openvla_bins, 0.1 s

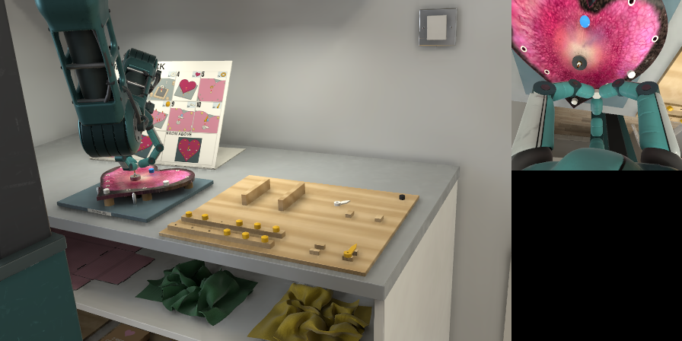R -269 -4 1244, 7 95 31, 67 19 -72, 10, tips 0 -13 135, 11 7 136, -11 7 136. Base. Camera 1314, -7 -95 -32

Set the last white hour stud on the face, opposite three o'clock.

112 127 143 128 128 128 0 128 128 128 128 128 128 128 128 128 128 128 128
